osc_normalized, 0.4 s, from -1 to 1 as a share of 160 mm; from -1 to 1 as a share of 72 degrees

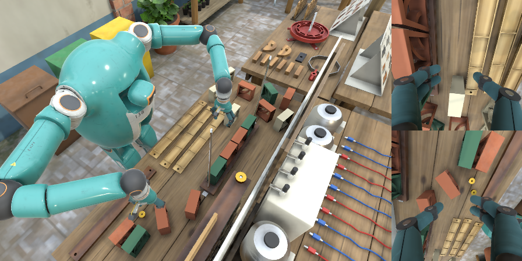R 349 -347 231, -4 8 -100, -99 -13 3, 50, tips 0 -34 145, 12 33 146, -12 33 146. L 450 203 138, 4 0 -100, -98 20 -4, 61, tips 0 40 145, 12 -38 146, -12 -38 146. Base. Camera 636 -539 1049, -25 55 -80, 92 39 -3

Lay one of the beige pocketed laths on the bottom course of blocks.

[0.000, 0.000, 0.000, 0.000, 0.000, 0.000, 0.21, 0.000, 0.000, 0.000, 0.000, 0.000, 0.000, 0.000, 0.000, 0.000, -0.559, -0.198, -0.298, 0.000, 0.000, 0.000, 0.03, 0.000, 0.000, 0.000, 0.000, 0.000, 0.000, 0.000, 0.000, 0.000, 0.000, 0.000, 0.000]
